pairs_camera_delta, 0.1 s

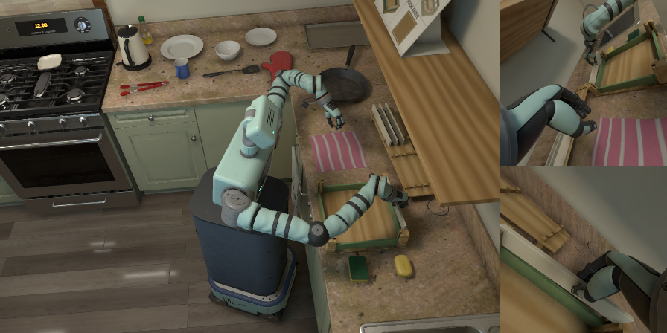R 582 153 1676, 14 57 81, 99 -9 -10, 3, tips 14 29 104, 21 44 106, 4 46 105. L 365 -174 1827, 18 71 68, -73 -37 58, 15, tips 13 -26 104, 18 -53 105, 4 -53 106. Base. Camera 2421, -7 -65 -76

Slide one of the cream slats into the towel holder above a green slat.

R: position x=+1 y=+3 z=+3 rotation rx=-0.7 ry=-0.1 rz=+0.2 grip=-3 thumb thumb_x=+1 thumb_y=+15 thumb_z=-5 index index_x=-4 index_y=-12 index_z=-6 middle middle_x=-1 middle_y=-4 middle_z=-2 | L: position x=+1 y=+0 z=+0 rotation rx=+0.1 ry=-0.1 rz=+0.0 grip=+1 thumb thumb_x=+0 thumb_y=+0 thumb_z=+0 index index_x=+0 index_y=+0 index_z=+0 | base forward=+0 left=+0 turn_left=+0.0
